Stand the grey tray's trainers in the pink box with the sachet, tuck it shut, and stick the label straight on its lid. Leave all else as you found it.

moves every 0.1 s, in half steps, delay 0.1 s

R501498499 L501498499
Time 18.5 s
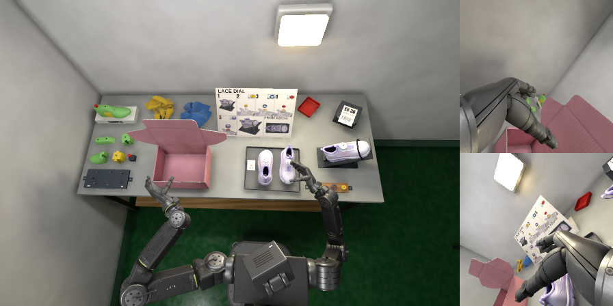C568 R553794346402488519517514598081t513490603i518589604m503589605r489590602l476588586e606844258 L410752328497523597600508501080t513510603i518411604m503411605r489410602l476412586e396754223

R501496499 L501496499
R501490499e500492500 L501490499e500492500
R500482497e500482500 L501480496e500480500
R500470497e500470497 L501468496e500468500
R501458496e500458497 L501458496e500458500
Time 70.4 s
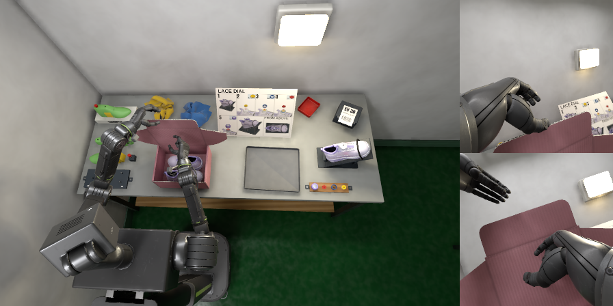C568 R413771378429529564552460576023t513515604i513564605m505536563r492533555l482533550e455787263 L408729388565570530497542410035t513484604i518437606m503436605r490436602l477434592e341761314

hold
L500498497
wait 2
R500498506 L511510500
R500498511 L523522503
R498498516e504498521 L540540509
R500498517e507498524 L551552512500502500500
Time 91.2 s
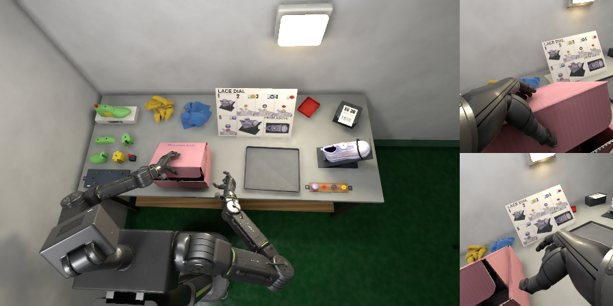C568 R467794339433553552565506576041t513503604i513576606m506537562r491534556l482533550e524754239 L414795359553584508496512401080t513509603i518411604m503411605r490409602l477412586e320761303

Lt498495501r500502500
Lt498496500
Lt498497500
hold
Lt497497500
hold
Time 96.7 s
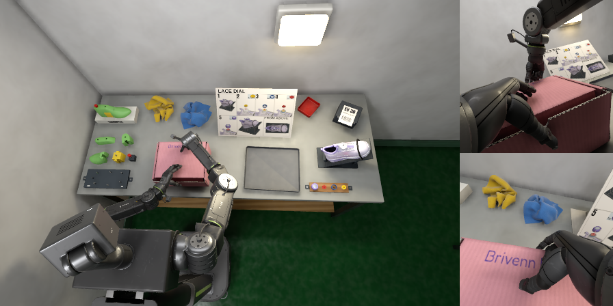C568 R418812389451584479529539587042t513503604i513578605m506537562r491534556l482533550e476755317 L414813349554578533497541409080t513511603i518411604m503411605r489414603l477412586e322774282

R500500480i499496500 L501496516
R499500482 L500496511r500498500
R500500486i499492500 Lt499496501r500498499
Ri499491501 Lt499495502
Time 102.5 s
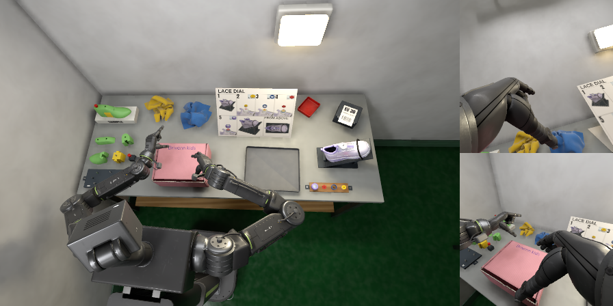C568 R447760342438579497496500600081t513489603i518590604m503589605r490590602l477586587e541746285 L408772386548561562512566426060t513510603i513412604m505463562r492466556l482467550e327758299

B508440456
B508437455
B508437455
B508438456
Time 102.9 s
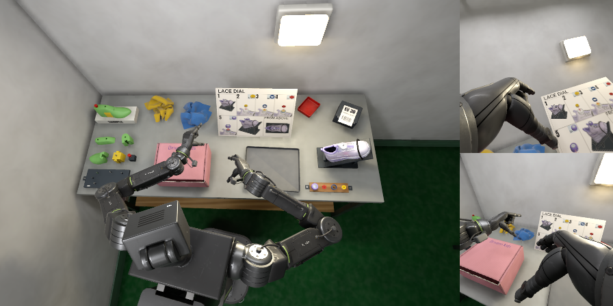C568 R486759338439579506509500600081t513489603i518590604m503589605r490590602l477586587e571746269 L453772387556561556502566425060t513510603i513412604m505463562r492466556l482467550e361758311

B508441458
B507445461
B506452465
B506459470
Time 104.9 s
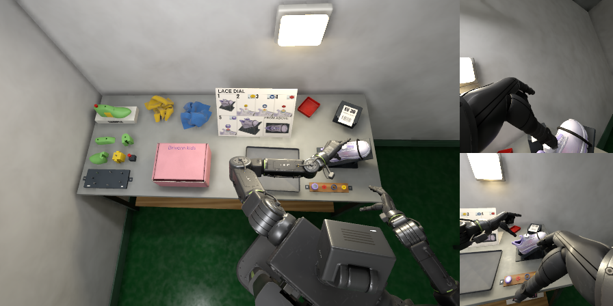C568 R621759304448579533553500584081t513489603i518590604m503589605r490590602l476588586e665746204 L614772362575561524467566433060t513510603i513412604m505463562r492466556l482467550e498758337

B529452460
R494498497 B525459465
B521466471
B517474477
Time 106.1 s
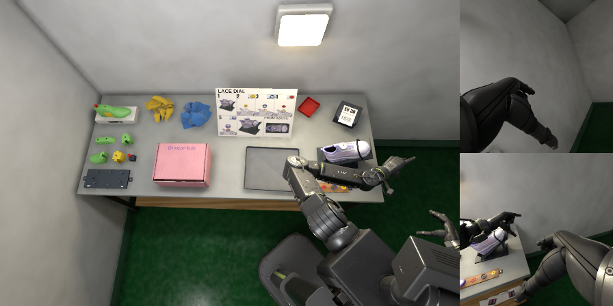C568 R665759282454579542567500574081t513489603i518590604m503589605r490590602l476588586e692746176 L668772341578561511456566439060t513510603i513412604m505463562r492466556l482467550e550758336

hold
hold
L484490521t500497501i500504501
L471482548t500491501i500510501
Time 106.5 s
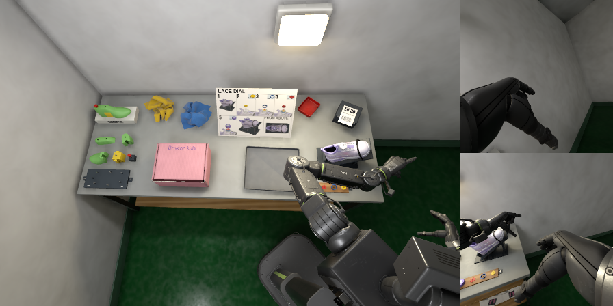C568 R666759282454579542567500574081t513489603i518590604m503589605r490590602l476588586e692746176 L668772341578561511456566439060t513510603i513412604m505463562r492466556l482467550e550758336

L454470584t500489501i500512501
L437462612t500488500i500509499e437430530
L426454631t500489500i500509499e433418529
L421450639t500488500i500511500e435420522
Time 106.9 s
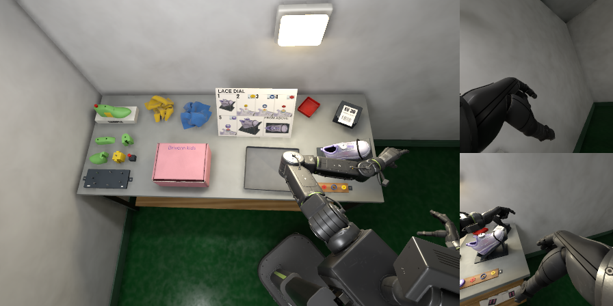C568 R666759282454578542567500574081t513489603i518590604m503589605r490590602l476588586e692746176 L662769352578561511456566439042t513499605i513425606m505463562r492466556l482467550e543751340

L421450639t500487500i500512500e440428513
L421450639t500497500i500503500e452440508
L422450638t500493499i500506499m500500498r500500498l500500499
L421450639t500499500i500502500m500501500r499500500l500499500
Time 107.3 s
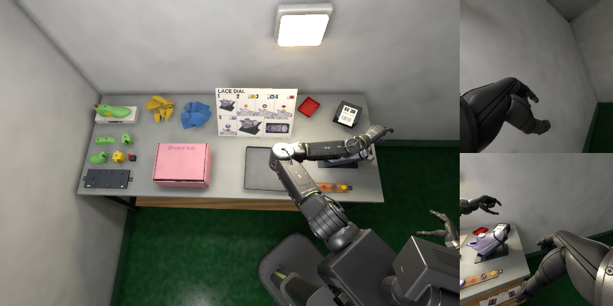C568 R665759282454579542567500574081t513489603i518590604m503589605r490590602l476588586e692746176 L649761376578561510456566439024t513486605i513437605m505463562r492466556l482467550e532738343

L419450638t500497500m500500501l500500501
L419450638i500501500m500500501r500500501l500500501
L419450638t500494499i501506499m500500499r500500499l500500499
L419450638t500499500i500501500m499500500r501500500l500500499
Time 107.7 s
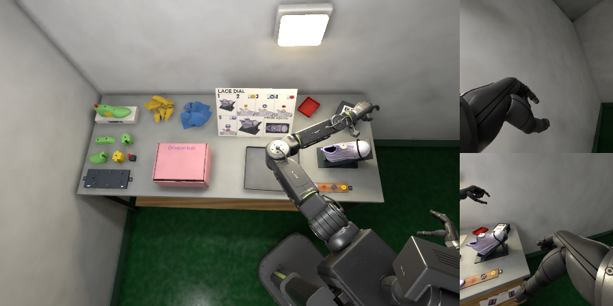C568 R665759282454579542567500574081t513489603i518590604m503589605r490590602l476588586e692746176 L637753399578561510456566439021t513484605i513439605m505464562r491466556l482467550e529734343

L422450638t500495499i500505499m500500499r500500499e546498519
L424452633t499501501i499497501m500500501r500500501l500500501
L435460614500498500500
L450468586
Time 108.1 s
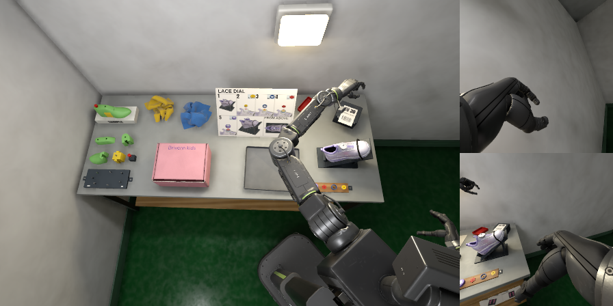C568 R665759282454579542567500574081t513489603i518590604m503589605r490590602l476588586e692746176 L624745423579561510456566440015t513481604i513442605m505464562r492466555l482467550e535734346

L471480551t500501500i500499500
L486488522
hold
hold
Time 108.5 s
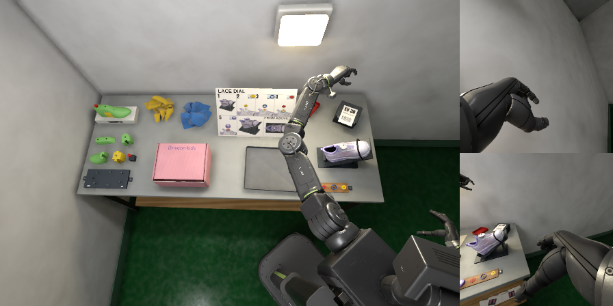C568 R666759282454579542567500574081t513489603i518590604m503589605r490590602l476588586e692746176 L617741435579561510456566439018t512483605i513439606m505464563r492466556l482467550e544731349

hold
hold
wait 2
L503498492
L502496490
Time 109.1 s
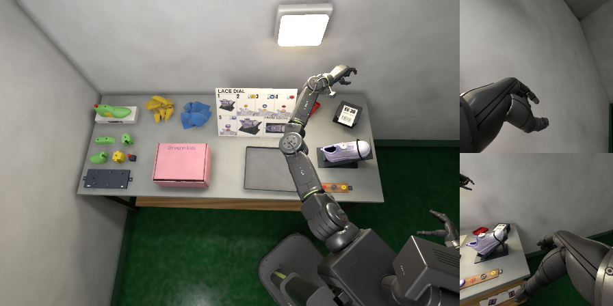C568 R665759282454579542567500574081t513489603i518590604m503589605r490590602l476588586e692746176 L617741435578561511457566439019t512483605i513439605m505464563r492466556l482467550e545731349

L502496490
hold
hold
hold
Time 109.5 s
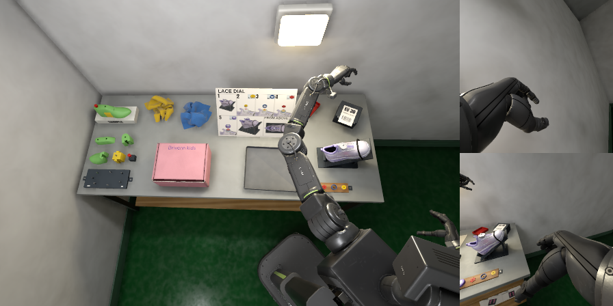C568 R665759282454579542567500574081t513489603i518590604m503589605r490590602l476588586e692746176 L617741434578561511457566439019t512483605i513439605m505464563r492466556l482467550e544731349

R500500497 L500498497
R500504497 L500504497
R500514497e501516501 L500512497e504516501
R500526497e501528501 L499524496e503530500
R500538497e501542501 L500536494e503542500
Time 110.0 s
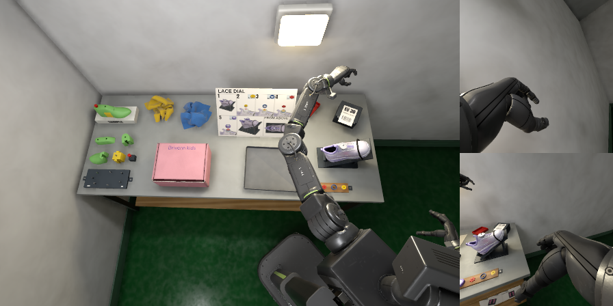C568 R666761282454579542567500574081t513489603i518590604m503589605r490590602l476588586e692747176 L617742435578561511457566439019t512483605i513439605m505464563r492466556l482467550e544732349

R500548497e499548501 L500546494e503550500
R499558496e497556500 L500558497e506556500
R499566496e497560497 L499564496e506562500
R499562496e499560499 L499560496e506560500
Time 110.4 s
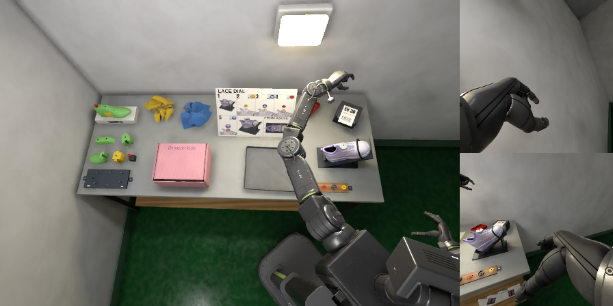C568 R665769282454579542567500574081t513489603i518590604m503589605r490590602l476588586e692754176 L617751435578561511457566439019t512483605i513439605m505464563r492466556l482467550e544740349

R500558497e500556500 L499556496e503558500
R500554497e500556503 L500552497e503556500
R500556497e500558503 L500556497e504558501
R500558497e500560503 L500556497e503560500
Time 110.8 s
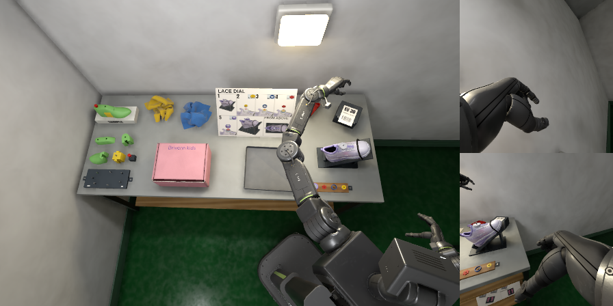C568 R665780282454579542567500574081t513489603i518590604m503589605r490590602l476588586e692764176 L617761435578561511457566439019t512483605i513439605m505464563r492466556l482467550e544750349

R500558497e499560501 L500556494e503560500
R500554497e501556501 L500552494e503556500
R500554497e501554501 L499552496e503556500
R499554496e501556501 L499554496e503556500
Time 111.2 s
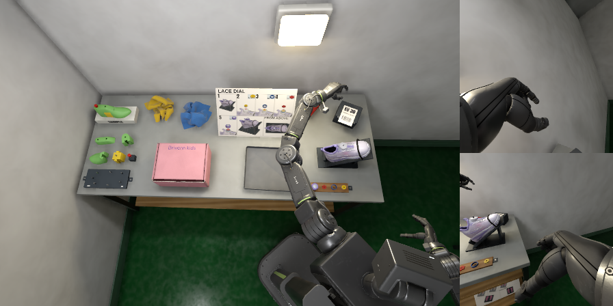C568 R666789282454579542567500574081t513489603i518590604m503589605r490590602l476588586e691774176 L617770434578561511457566439019t512483605i513439605m505464563r492466556l482467550e544759349

R500556497e500558500 L500556497e503558500
R500556497e500558503 L500556497e503558500
R500558497e499558501 L500556497e503558500
R500556497e499556501 L499554496e503558500
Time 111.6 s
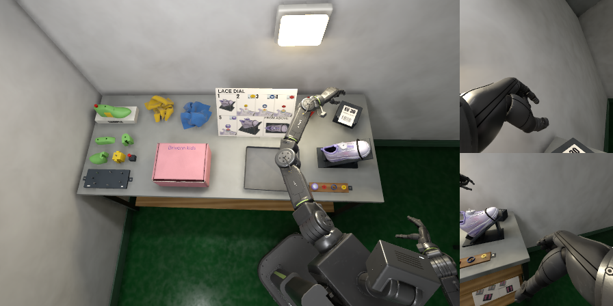C568 R666799282454579542567500574081t513489603i518590604m503589605r490590602l476588586e692783176 L617780434578561511457566439019t512483605i513439605m505464563r492466556l482467550e544769349

R499554496e499554501 L499550496e503556500
R497552497e501554501 L499550496e503554500
R499554499e501554501 L500552497e503554500
R500552497e500554503 L500552497e503554500
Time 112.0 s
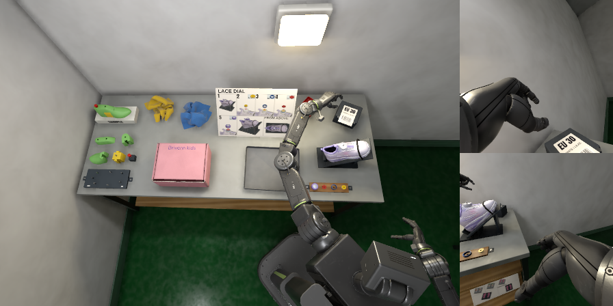C568 R665808282454579542567500574081t513489603i518590604m503589605r490590602l476588586e691793176 L617789434578561511457566439019t512483605i513439605m505464563r492466556l482467550e544778349

R500552497e501554501 L500552497e503554500
R500548497e501554501 L500546497e501554501
R500542497e504550504 L499538496e499550501
R500530497e504538504 L499528496e500538500
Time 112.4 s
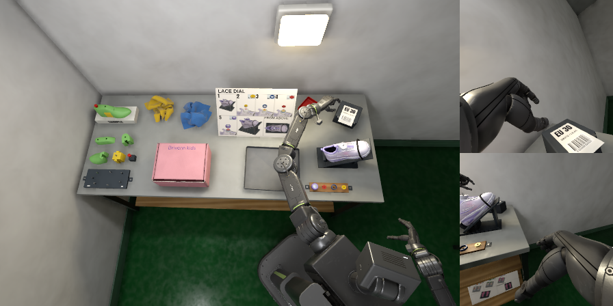C568 R666817282454579542567500574081t513489603i518590604m503589605r490590602l476588586e692802176 L617798434578561511457566439019t512483605i513439605m505464563r492466556l482467550e544787349

Re501522504
L500506497
hold
hold
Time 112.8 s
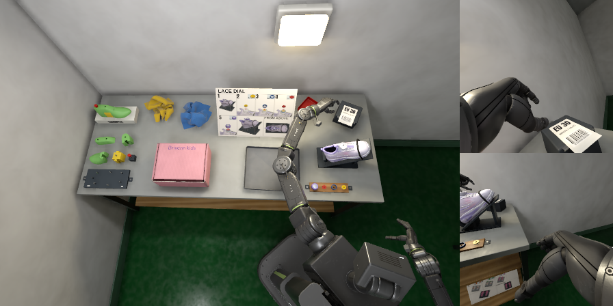C568 R666819282454579542567500574081t513489603i518590604m503589605r490590602l476588586e692806176 L617801434578561511457566439019t512483605i513439605m505464563r492466556l482467550e544792349

hold
L501514493
L503532492500498500500
L506558486
L507578485
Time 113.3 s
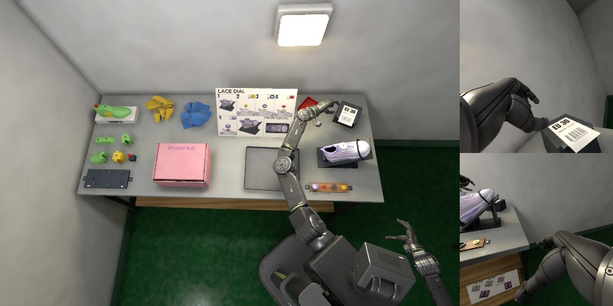C568 R666819282454579542567500574081t513489603i518590604m503589605r490590602l476588586e692806176 L618803434578561511457566439019t512483605i513439605m505464563r492466556l482467550e544793348

L509586480500498500500
L513586479
L516576476500498500500
L520566478
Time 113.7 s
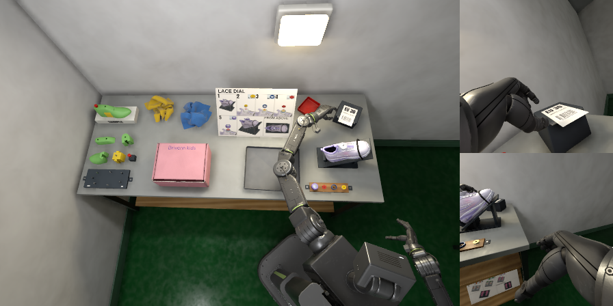C568 R666819282454579542567500574081t513489603i518590604m503589605r490590602l476588586e692806176 L619816432578561512458566438019t512483605i513439605m505464563r492466556l482467550e545800346

L528544483
L534526489
L541510493
L541502496t500496500i500503500
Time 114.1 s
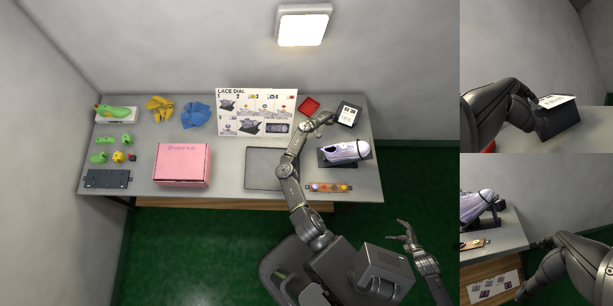C568 R666819282454579542567500574081t513489603i518590604m503589605r490590602l476588586e692806176 L623825429578561512458566438019t512483605i513439605m505464563r492466556l482467550e548804345

L537498498t500491500i500509500
L528496497t500496500i500505500
L517498497t501493498i501507498m500500499r500500499l501500499
Lt500497500i500504500m500499500r500500499l501500500
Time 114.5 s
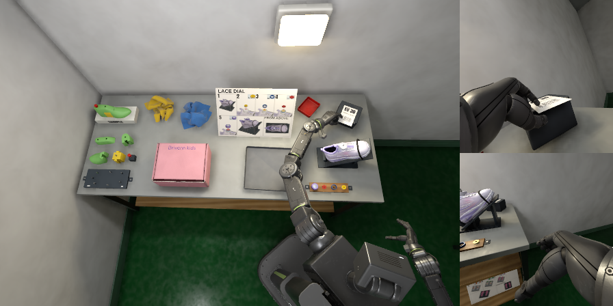C568 R666819282454579542567500574081t513489603i518590604m503589605r490590602l476588586e692806176 L630826429578561512458566438010t512477605i513445606m505464563r492466556l482467550e553805345

Lt500496500i500504500r500500499
Lr500500501
Lt500499500
Lt501495499i501506499m500500499r500500499l500500499
